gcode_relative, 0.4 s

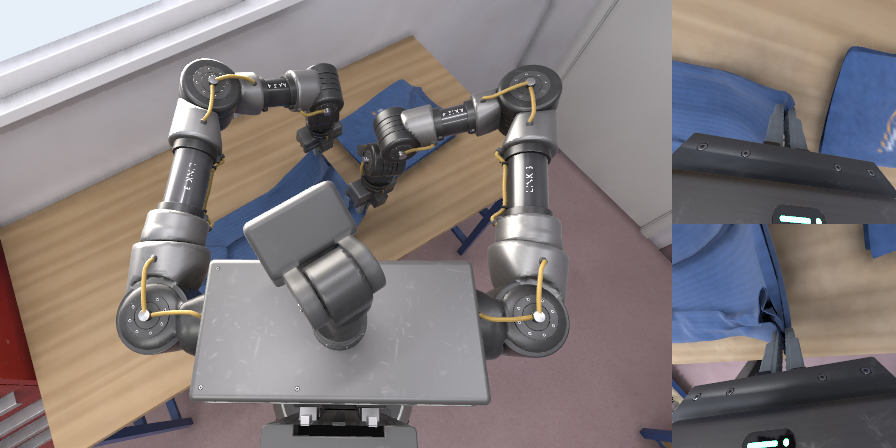R 412 -51 133, -5 19 -98, 53 -83 -19, 6. L 591 68 134, 15 10 -98, 53 -85 0, 4. Base. Camera -34 -6 1021, 41 2 -91, 1 -100 -2

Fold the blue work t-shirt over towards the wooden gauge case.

T1 G91 G1 X-14.9 Y25.0 Z42.9 A-0.3 B4.0 C0.2 S6.6
T2 G91 G1 X-16.6 Y25.7 Z42.4 A-4.6 B-0.9 C-0.2 S0.0
